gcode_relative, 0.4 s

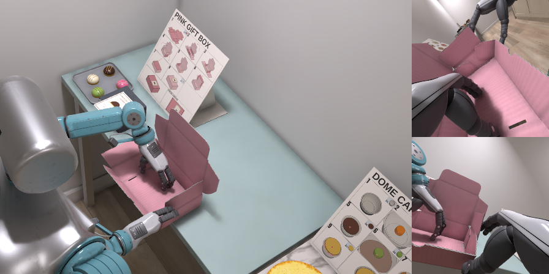R 400 -83 67, 72 13 -69, 66 -43 61, 75, tips 15 2 124, 21 92 125, 4 92 125. L 517 53 17, 1 1 -100, -7 100 1, 75, tips 15 -2 125, 21 -92 125, 4 -92 125. Base. Camera -206 -610 1319, 55 38 -74, 66 -74 11

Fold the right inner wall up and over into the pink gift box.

T1 G91 G1 X21.9 Y-1.2 Z10.0 A-1.0 B-3.3 C-1.3 S74.5
T2 G91 G1 X0.0 Y0.0 Z0.0 A0.0 B0.0 C0.0 S77.1
